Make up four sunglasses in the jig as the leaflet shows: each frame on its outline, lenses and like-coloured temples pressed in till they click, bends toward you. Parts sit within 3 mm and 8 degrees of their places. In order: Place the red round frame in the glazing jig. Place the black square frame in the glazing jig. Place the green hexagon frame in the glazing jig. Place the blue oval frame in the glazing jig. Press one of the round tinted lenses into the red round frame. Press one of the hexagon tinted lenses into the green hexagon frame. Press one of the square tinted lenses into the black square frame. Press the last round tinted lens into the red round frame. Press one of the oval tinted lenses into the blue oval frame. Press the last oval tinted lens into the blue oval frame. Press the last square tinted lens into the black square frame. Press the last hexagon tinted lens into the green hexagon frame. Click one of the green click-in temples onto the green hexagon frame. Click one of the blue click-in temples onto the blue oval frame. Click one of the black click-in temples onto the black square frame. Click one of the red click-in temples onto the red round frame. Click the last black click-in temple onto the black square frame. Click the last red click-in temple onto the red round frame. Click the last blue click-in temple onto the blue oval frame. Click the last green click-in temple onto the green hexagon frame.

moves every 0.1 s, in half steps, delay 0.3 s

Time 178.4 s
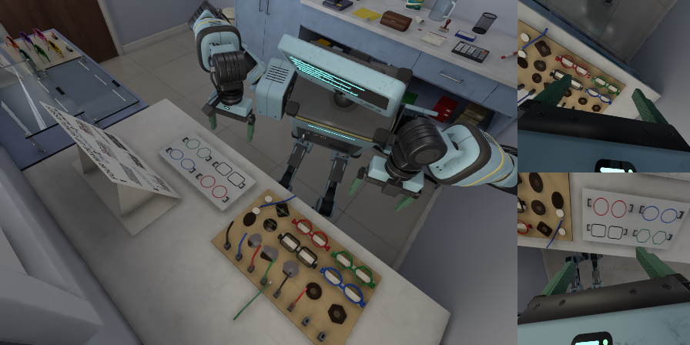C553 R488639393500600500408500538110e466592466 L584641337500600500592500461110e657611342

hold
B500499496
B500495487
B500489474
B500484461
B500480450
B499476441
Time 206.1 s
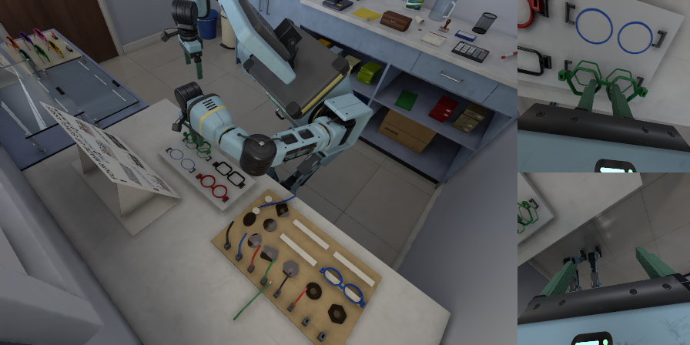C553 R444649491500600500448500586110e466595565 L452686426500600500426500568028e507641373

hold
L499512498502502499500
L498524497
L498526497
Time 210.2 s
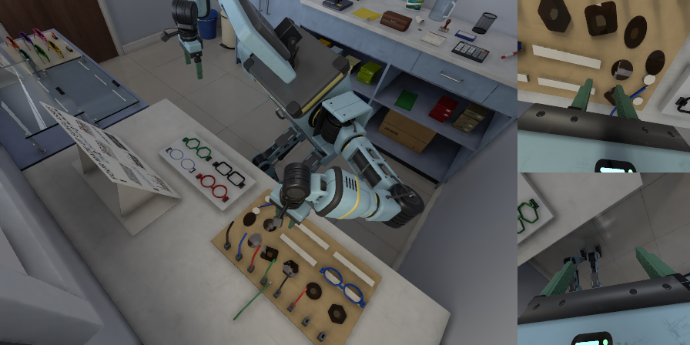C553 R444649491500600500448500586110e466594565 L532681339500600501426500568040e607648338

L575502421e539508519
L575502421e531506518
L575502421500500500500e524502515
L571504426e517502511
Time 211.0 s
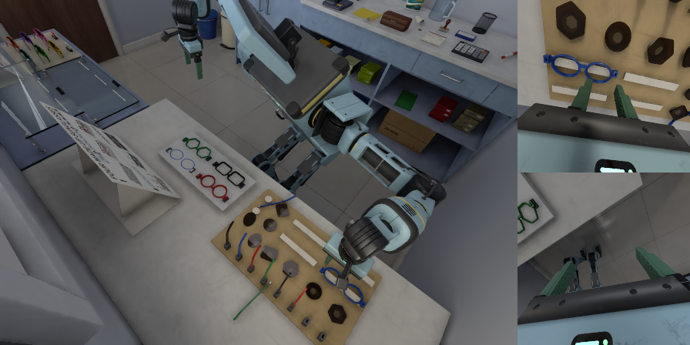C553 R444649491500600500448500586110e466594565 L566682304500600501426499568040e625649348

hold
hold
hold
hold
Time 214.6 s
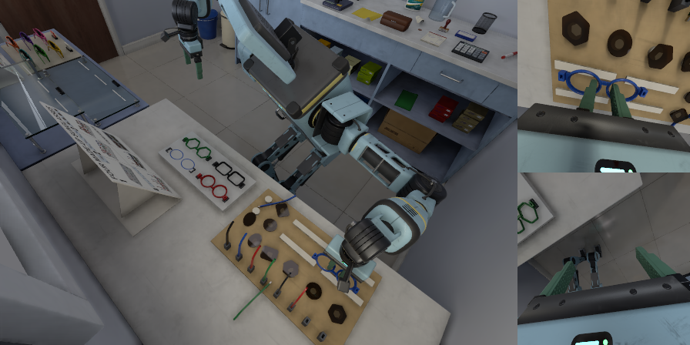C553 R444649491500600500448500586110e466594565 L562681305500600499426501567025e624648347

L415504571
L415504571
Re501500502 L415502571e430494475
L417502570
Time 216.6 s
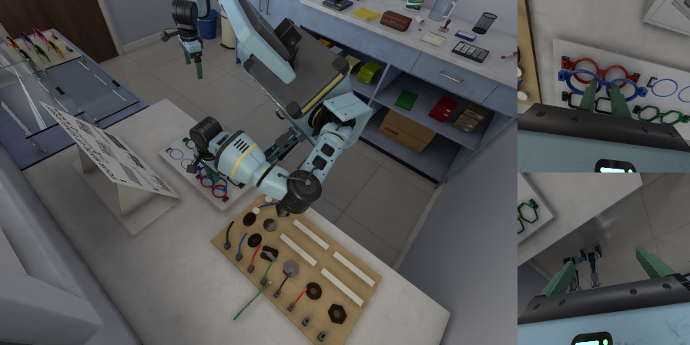C553 R444649491500600500448500586110e466594565 L471684382500600500426500567025e534645346

L421502565
L428500558
L448500542
L469500526
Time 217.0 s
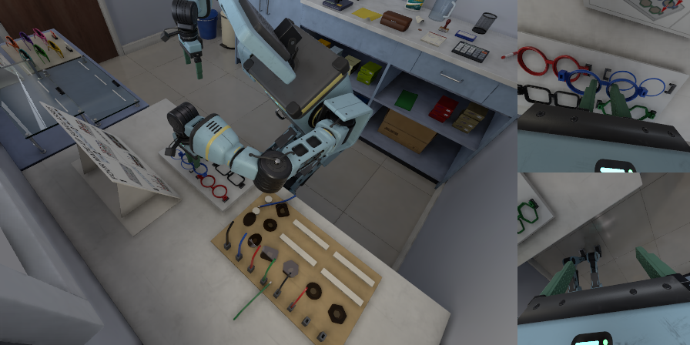C553 R444649491500600500448500586110e466594565 L452685398501600500426500567025e515643362

L485500510
hold
hold
hold
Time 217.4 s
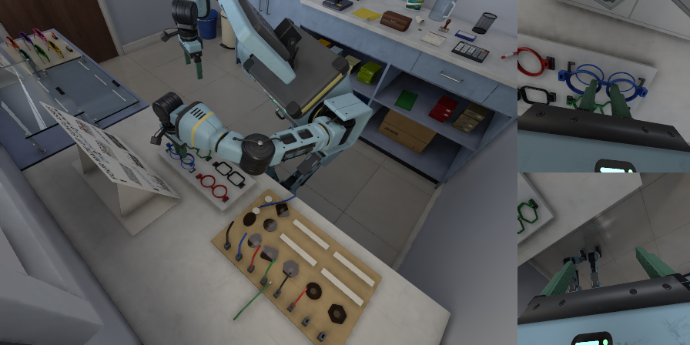C553 R444649491500600500448500586110e466594565 L438685410500600500426500567025e506642375

hold
L502514499
L501526497
L501528497500502500500
L501524497
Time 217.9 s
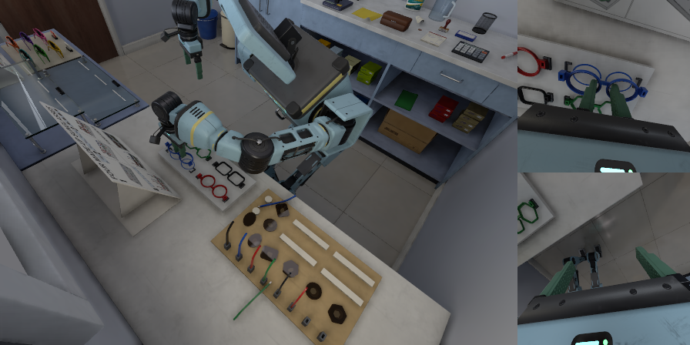C553 R444649491500600500448500586110e466594565 L437685410500600500426500567025e506642376

L500522500
L500518500
L500510500
hold
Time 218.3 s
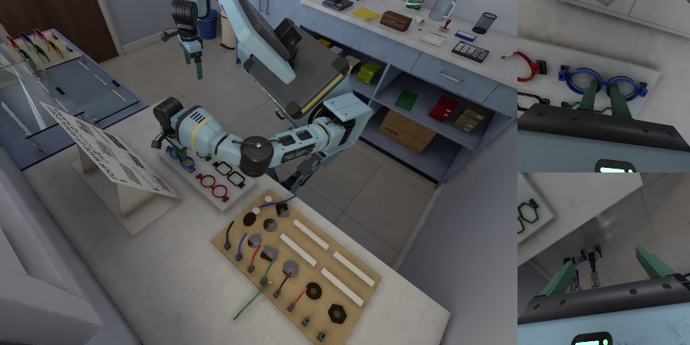C553 R444649491500600500448500586110e466594565 L438691410500600500427500568025e506645375

hold
L500502500500500500511
L500500500
hold
L500496500
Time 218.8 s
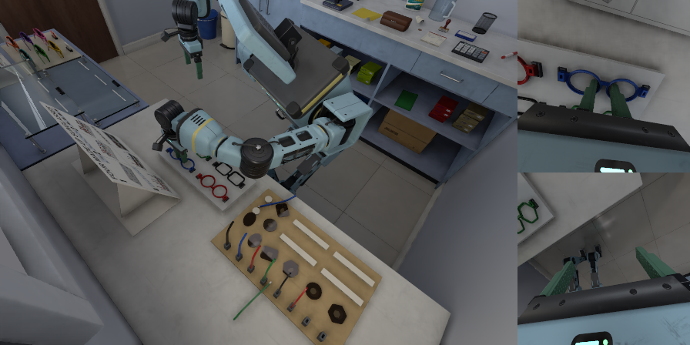C553 R444649491500600500448500586110e466594565 L438693410500600500427500568025e506646374

L500482500
L502464499500500500516
L507446493500502500500
L519438482502506499500
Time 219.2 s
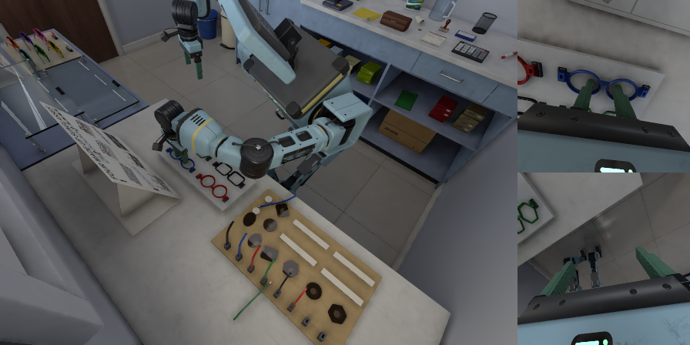C553 R444649491500600500448500586110e466594565 L438693410500600500427500568036e506646374

L543454464499514498500
L564480448499524498500
L576496437500530500500e566492419
L581502434502530499500e576488420
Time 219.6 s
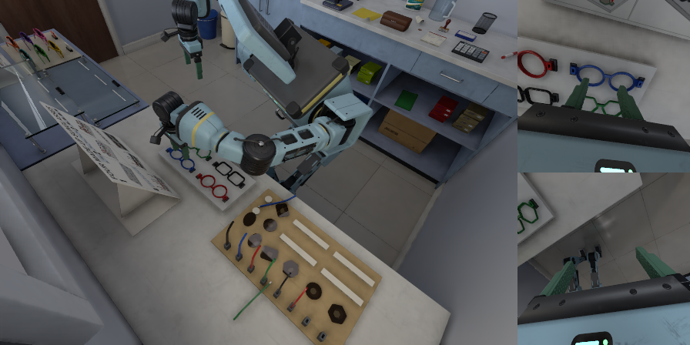C553 R444649491500600500448500586110e466594565 L439684409500600500428500569052e508641373

L583502433502528499500e581492427
L581504434502530499500
L581504434500530500500
L581506434499530498500
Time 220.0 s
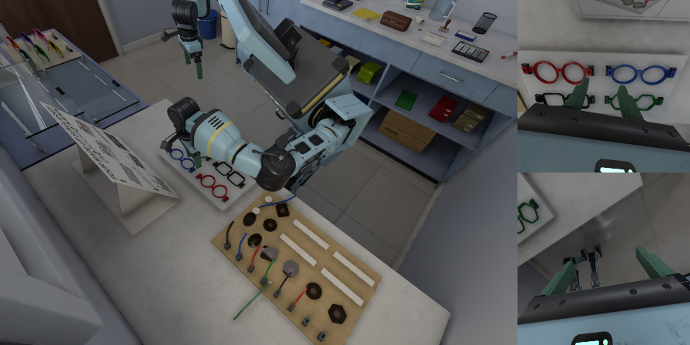C553 R444649491500600500448500586110e466594565 L455679395500600500444500583052e521638357

L581502434501530497500
L581502434501528497500
L581502434500528500500
L581502434500530500500
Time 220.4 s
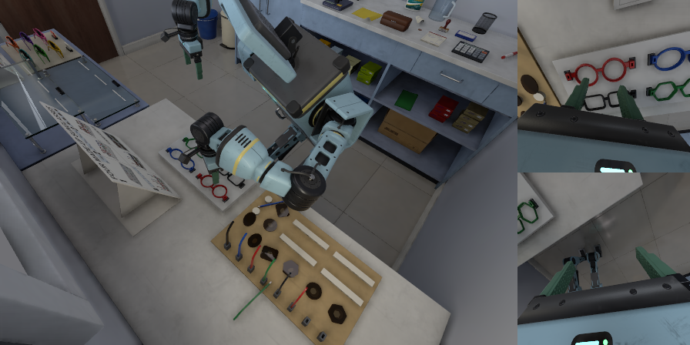C553 R444649491500600500448500586110e466594565 L473680380499600500464500593052e540640343

L581504434499530498500
L579504435501528497500
L579502435502528499500
L579502435500528500500
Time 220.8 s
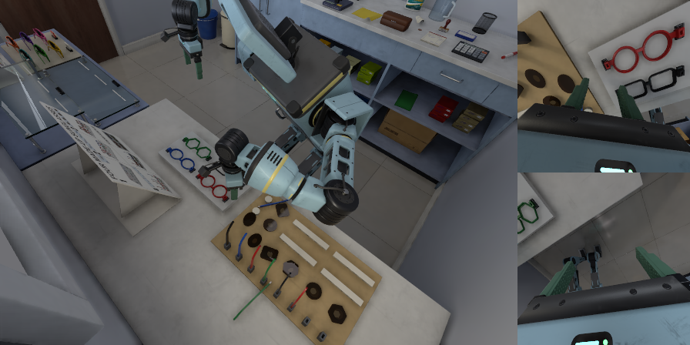C553 R444649491500600500448500586110e466594565 L491680366499600500486500599052e561643335

L573502439500526500500
L564502448499524498500
L547502462499518498500
L528500477500510500500
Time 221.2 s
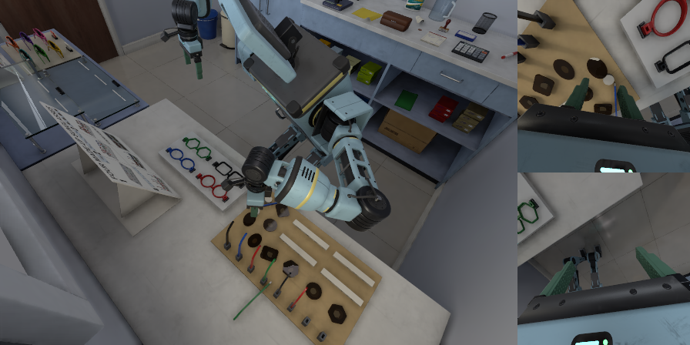C553 R444649491500600500448500586110e466594565 L509681351500600500508500600052e582646334

L512500489500504500500
hold
hold
hold
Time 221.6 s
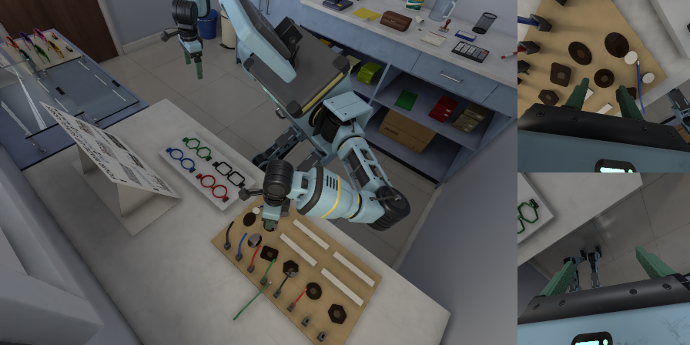C553 R444649491500600500448500586110e466594565 L519681342500600500521500598052e594647335

hold
L499516503
L501534504
L502540503502502499500
L501538502
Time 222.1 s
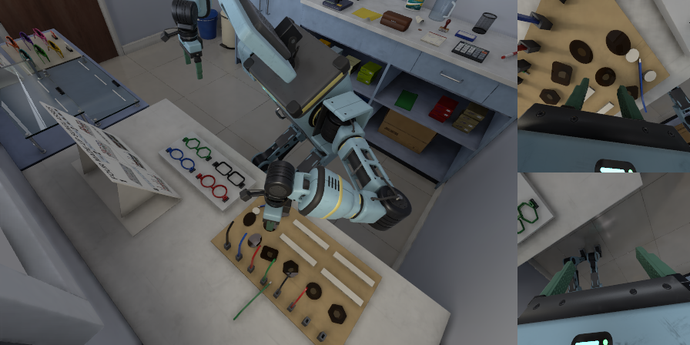C553 R444649491500600500448500586110e466594565 L520682342500600500522500598052e594647335

L501532502500500500500
L501524502
L501514502
hold
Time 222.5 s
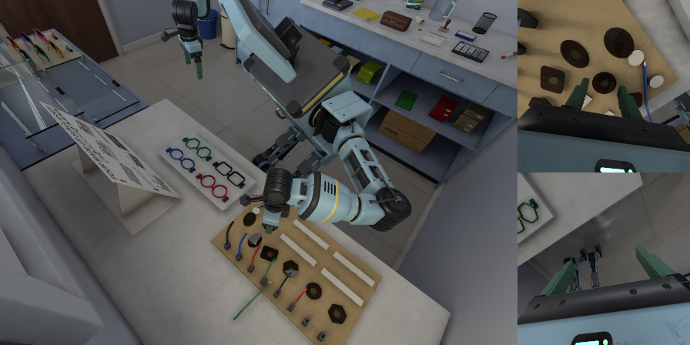C553 R444649491500600500448500586110e466594565 L520689343500600500522499597052e595649335

hold
L499498498500500500490
hold
L500500500
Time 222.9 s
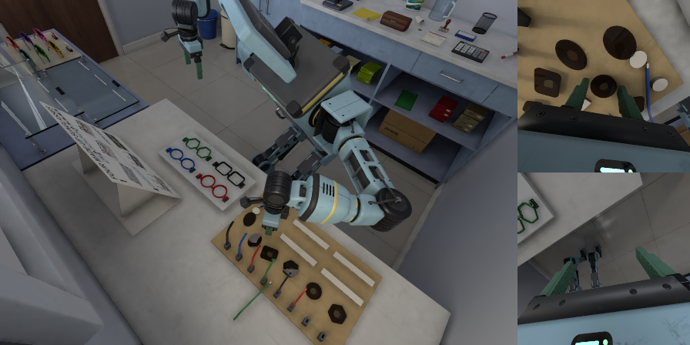C553 R444649491500600500448500586110e466594565 L520693343500600500522500598052e596650335

hold
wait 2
L500482500500500500505
L498462501
L495444503e488482496
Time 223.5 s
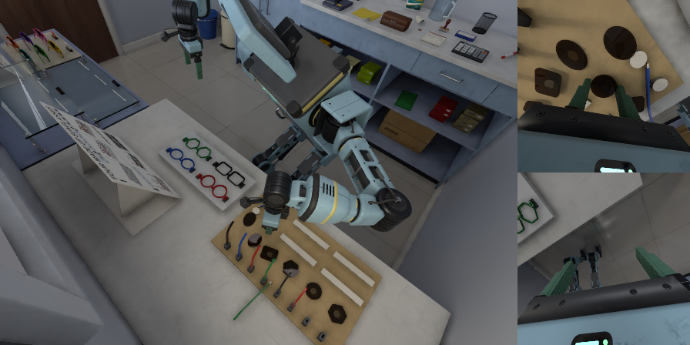C553 R444649491500600500448500586110e466594565 L520693343500600500522500597045e596650335

L490436507e478476496
L470454523500508500500
L446482541500516500500
L429500555499520498500
